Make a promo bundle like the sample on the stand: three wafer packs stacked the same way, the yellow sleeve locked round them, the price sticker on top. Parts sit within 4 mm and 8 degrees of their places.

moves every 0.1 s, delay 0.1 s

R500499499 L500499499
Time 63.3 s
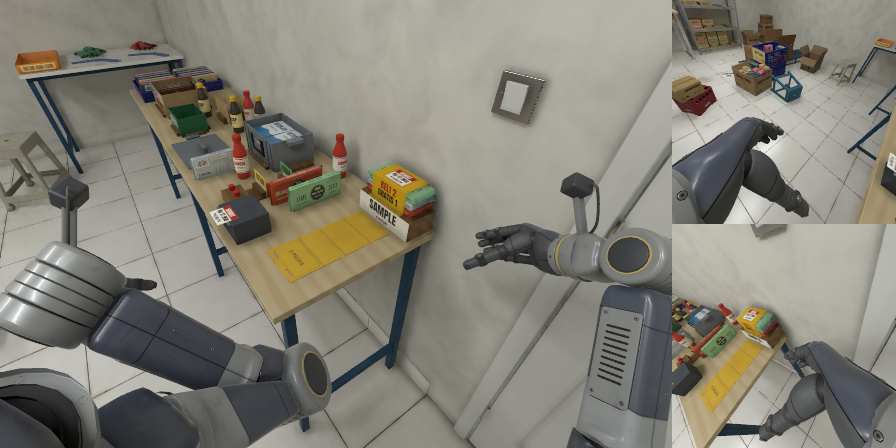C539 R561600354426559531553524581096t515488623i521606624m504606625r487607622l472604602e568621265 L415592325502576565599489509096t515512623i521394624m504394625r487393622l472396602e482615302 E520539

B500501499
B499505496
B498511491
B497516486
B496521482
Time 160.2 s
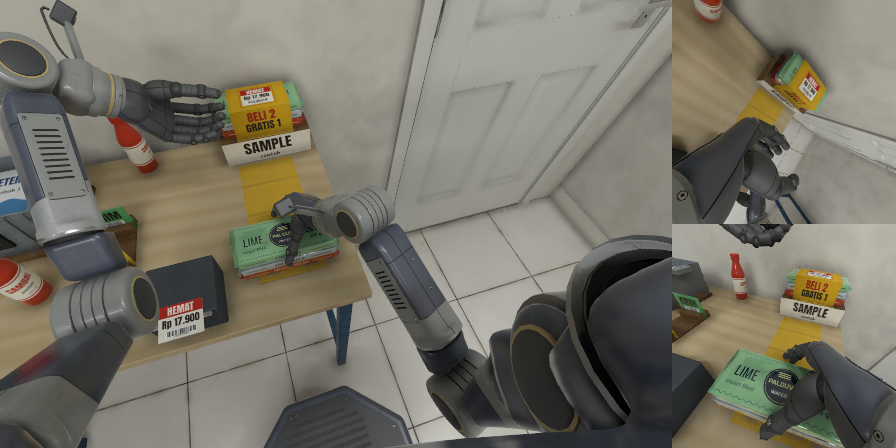C556 R472636335452586485473502596096t515488623i524605624m506606625r490540563l478540556e546631264 L447584367596513525523412458038t515480625i521427626m504427625r488426621l472424609e426601284 E482556

hold
R501497499r500500502l501500502
R504488500
R506478501l500500502
R507467502
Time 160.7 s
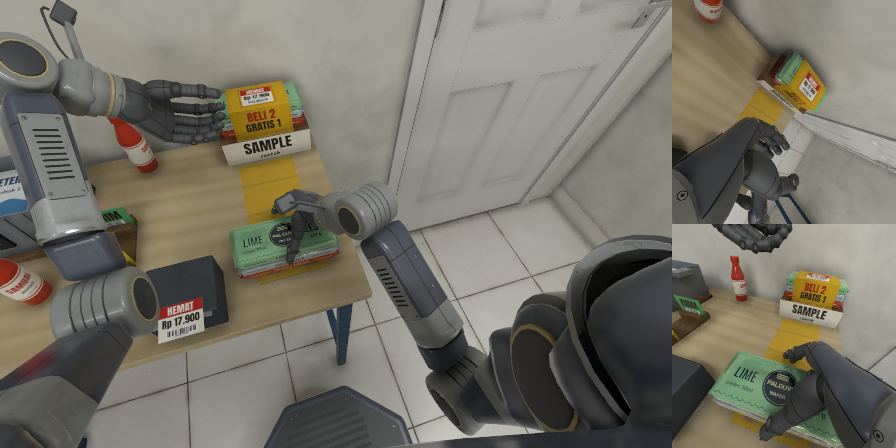C556 R474631335452586485473502596096t515488623i524605624m506606625r490540566l479539558e546631267 L447584367596513525523412458038t515480625i521427626m504427625r488426621l472424609e426601284 E482556

R507462501l500500501
R504466500
R501475500
R500486499
hold
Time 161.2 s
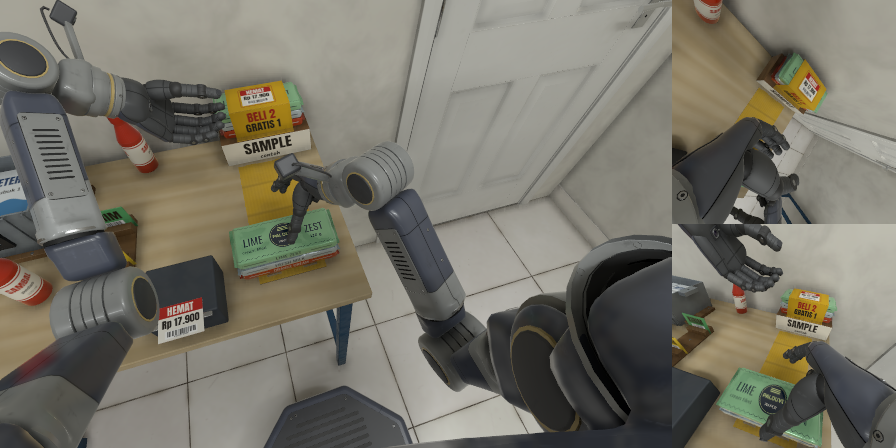C556 R475616336452586485473502596096t515488623i524605624m506606625r490540566l478539559e545629278 L447584367596513525523412458038t515480625i521427626m504427625r488426621l472424609e426601284 E482556

hold
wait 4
R501500500
hold
hold
hold
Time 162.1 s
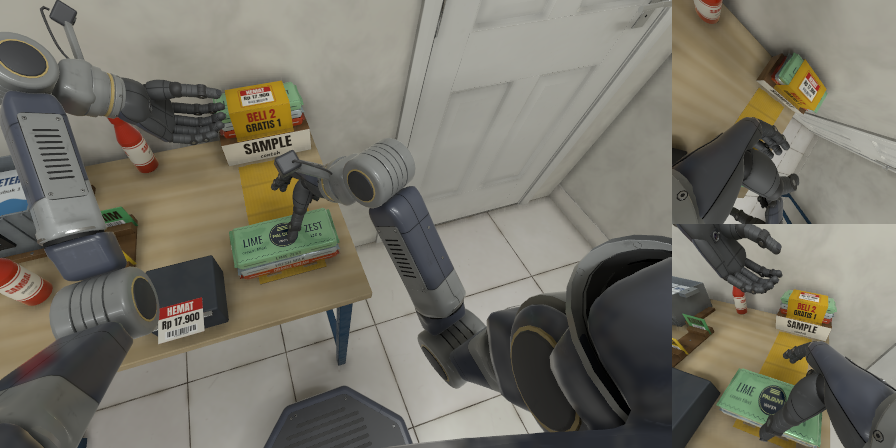C556 R475616336452586485473502596096t515488623i524605624m506606625r490540566l478539559e545629279 L447584367596513525523412458038t515480625i521427626m504427625r488426621l472424609e426601284 E482556

Ri499500500m500499500
Ri497500500m499483499
Ri494500500m498456487
Ri493500499m499444463
Rm501461456
Rm501484470
Ri499501500m501496488
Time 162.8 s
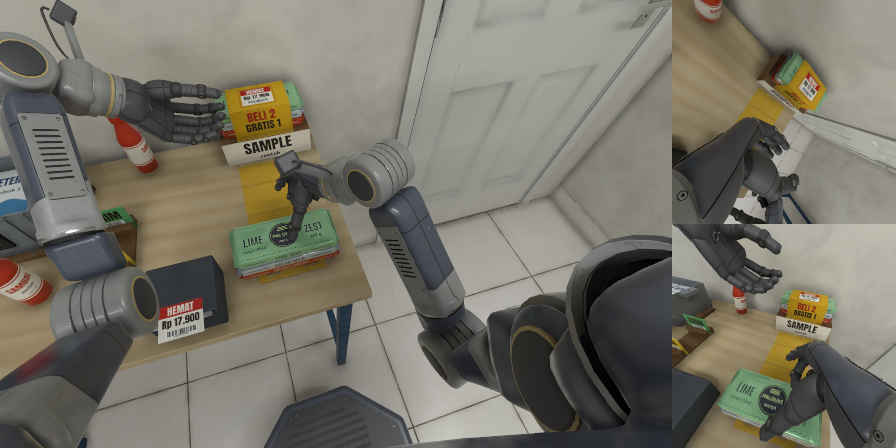C556 R475616336452586485473502596073t515488623i516605624m505547591r490540566l478539559e545629279 L447584367596513525523412458038t515480625i521427626m504427625r488426621l472424609e426601284 E482556

Rm501498493
Rm500500495
hold
Rm500500499 Lt500502500i500497500m500499500
Lt499515501i500482498m500490500r500496501l500499500
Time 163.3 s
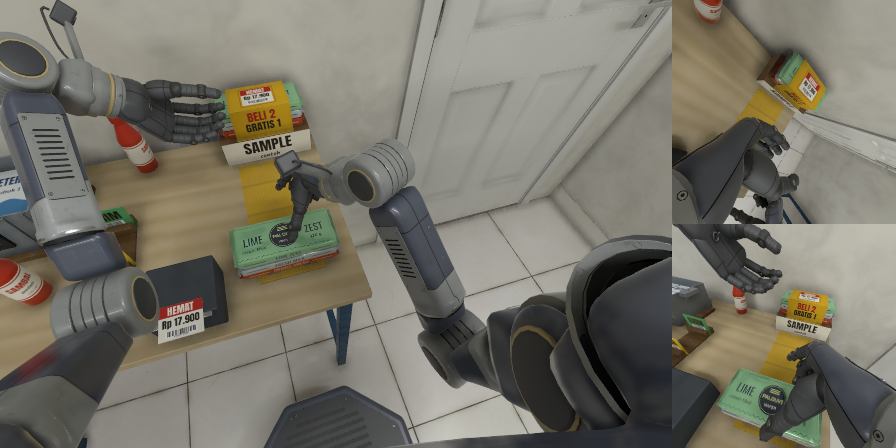C556 R475616336452586485473502596072t515488623i516606624m506544575r490540566l478539559e545629279 L447584367596513525523412458038t515480625i521427626m504427625r488426621l472424609e426601284 E482556

Lt500535497i500462493m500474498r500485501l499489499
Lt500547486i500455485m500458490r500464495l498472492
Lt500539482i500464483m500456483r500455486l496461482
Lt498522486m500471486r500461483l497468480
Lt500508493m500486492l501482486
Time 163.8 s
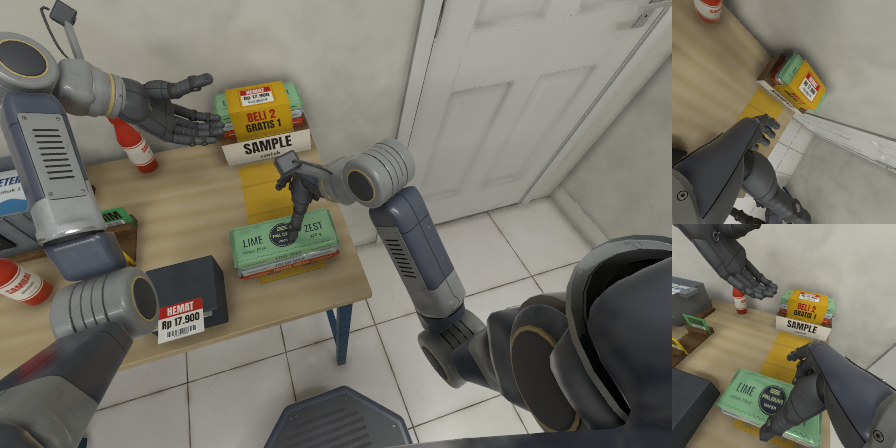C556 R475616336452586485473502596072t515488623i516606624m506543574r490540566l478539559e545629279 L447584367596513525523412458096t515528614i521378612m504383616r487391617l470396601e426601284 E482556

Lt501503496l501491490
Lt501501498r500498498
R497501501499500500500 L500505498501502501500t500496504i500504504m500505504r500506505l501503503
R492503505496499499500 L499514496505504504500r500506505
R486506510494497497500 L497524493509507508500t500496504i500504504m500505504r500505504
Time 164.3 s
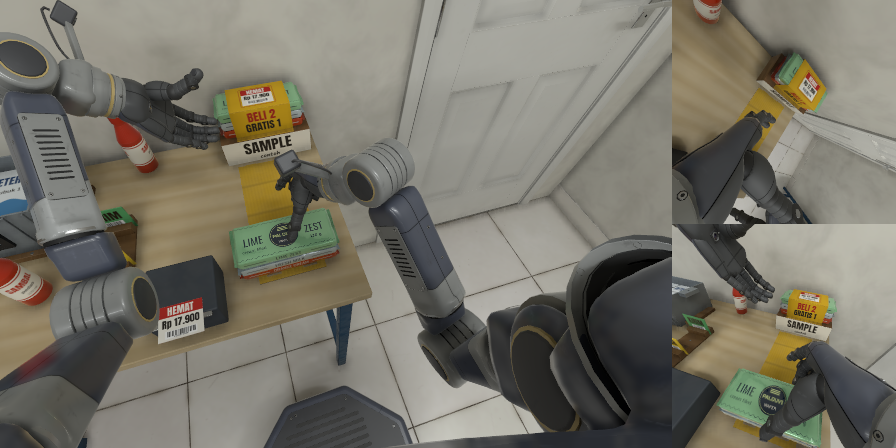C556 R474617337452586483473504596072t515488623i516606624m506543574r490540566l478539559e544628282 L447585367596514523523413456096t515534609i521373609m504372611r487373608l471381590e426602283 E482556

R480508515492496497500 L496533491512511511500t500497503i500504504m500504504r500503502
R477510518492495496500e493485533 L496539490514514513500t500497502m500503502
R478511520492495495500 L496540489516516514500t500496502i500504502
R479512521493496495500 L496539488516517515500t500499500i500501500
R481511521494497496500 L497536488516518516500t500498501i500502501m500501501
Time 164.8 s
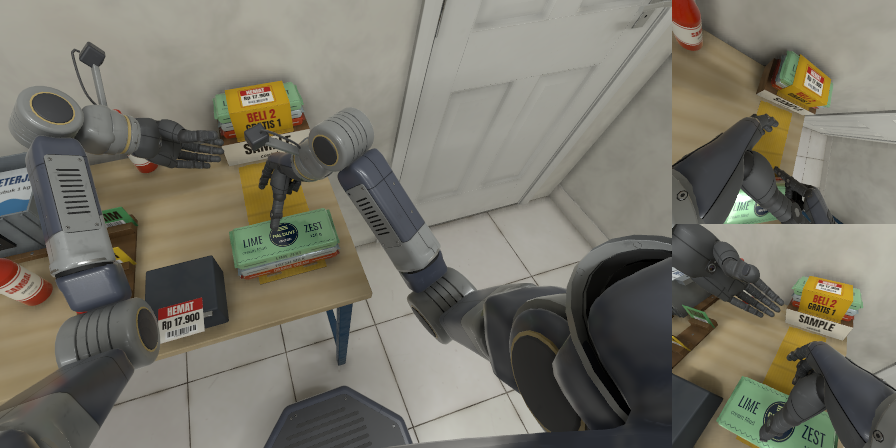C556 R464622345461586466466520592072t515488623i515606624m506543574r490540566l478539559e539620298 L445605361595532505526433430096t515528613i521379614m504378615r487377611l472383592e425611273 E482556

R483510520496497495500 L498533488515518516500t500494503i500504502m500503501
R486510520498497495500 L498530488515518516500t500491505i500506503m500504501
R488511520499498495500 L499528488514519516500t500502499i500498499m500499500
R490510520500499495500 L500524489513519516500t500506497m500497499
R492509520501499494500 L500521489513519516500
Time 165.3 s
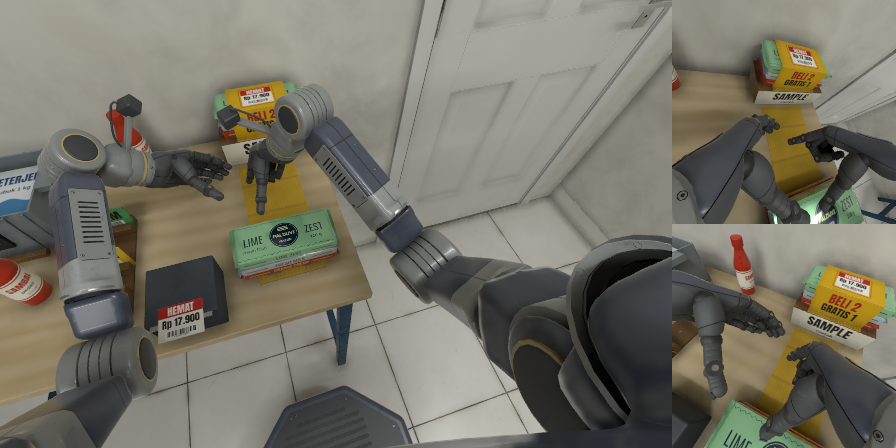C556 R456628356471587459463529588072t515488623i515606624m506543574r490540566l478539559e533613307 L443622355582556489515460410096t515523617i521383616m504381616r487377611l472383592e424615268 E482556

R494509520503499494500 L500519489513519517500
R496509520504499495500 L501517489512520517500e495503493
R498509519505499495500 L501515489512520517500
R500508519506500494500 L502513489511519517500
R501508519507501494500 L503511489511519517500
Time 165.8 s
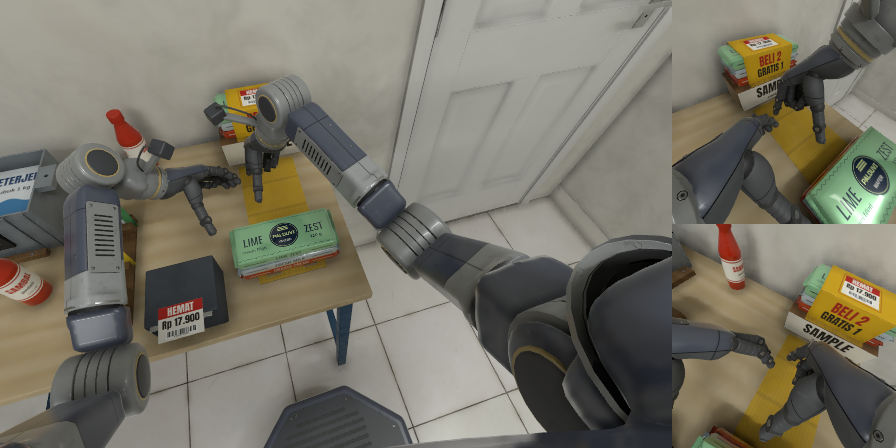C556 R454634368482591464465529589072t515488623i515606624m506543574r490540566l478539559e528604314 L442635349550584480486485402096t515529614i521379614m504378615r487377611l472383592e423618263 E482556

R502508518508501494500 L502508490511520517500
R504508518509500494500 L503507489510520517500
R506507518510500494500 L503505489510519518500
R507507518510501494500 L504503489510519518500
R508507517510501494500 L504501490509519517500
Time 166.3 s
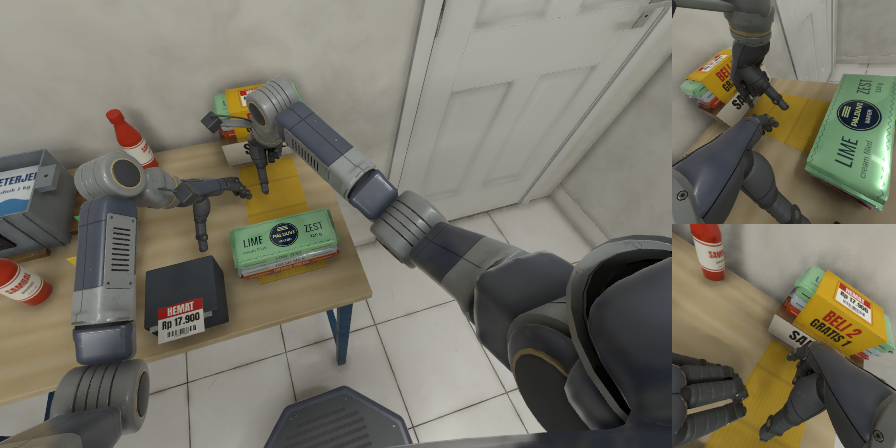C556 R455638378492597477468520593072t515488623i515606624m506543574r490540566l478539559e526602315 L442639344517597485458493410096t515529613i521379614m504378615r487377611l472383592e423620260 E482556

R508506515511501495500 L503500491508517515500
R507505513510501496500 L502500492506514512500
R506503509507501497500 L502499494505510509500
R504502504504500498500 L501499496503506506500
R502500501502500499500 L501499498
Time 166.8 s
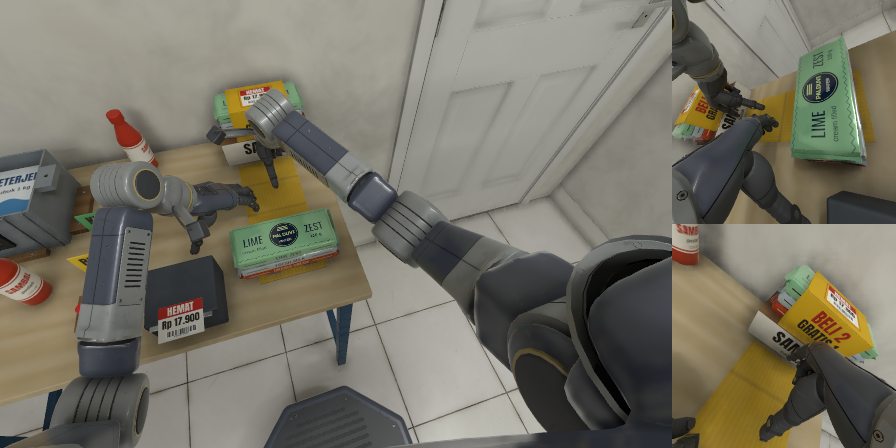C556 R459642387501600493471506595072t515488623i515606624m506543574r490540566l478539559e527602315 L442640341489599498435491424096t515529613i521379614m504378615r487377611l472383592e423622256 E482556

hold
hold
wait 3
R501499498
hold
hold
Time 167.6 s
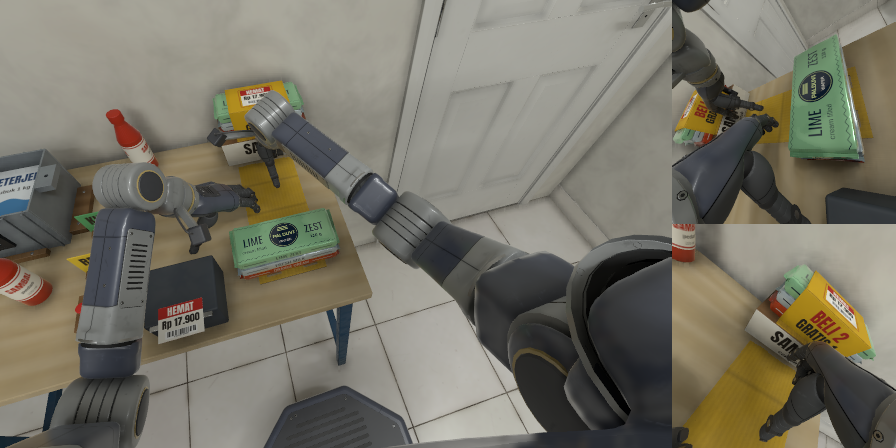C556 R459642387502600495471505596072t515488623i515606624m506543574r490540566l478539559e527602315 L442640341487599499434490425096t515529613i521379614m504378615r487377611l472383592e423622256 E482556

hold
R499508500
R498516501
R499515499
R500509497
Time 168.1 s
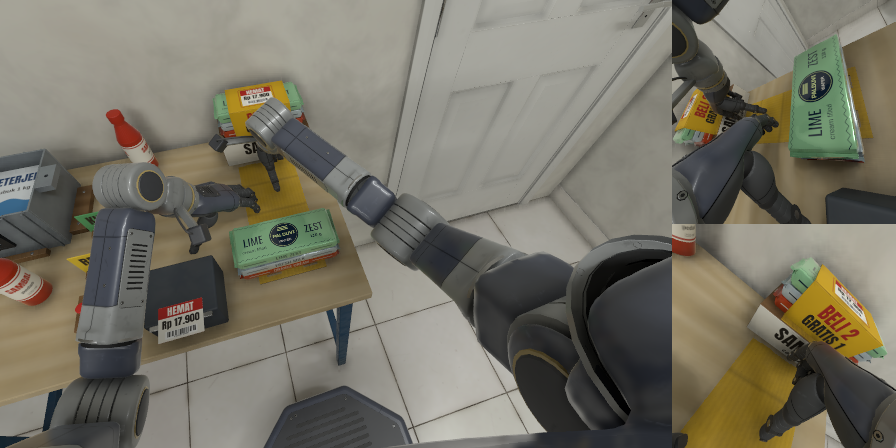C556 R459646388502600495471505596072t515488623i515606624m506543574r490540566l478539559e526603315 L442640341487599499434490425096t515529613i521379614m504378615r487377611l472383592e423622256 E482556

R502504494
R503501492
R503500491i500499500e506503499
R503500491
R503500490
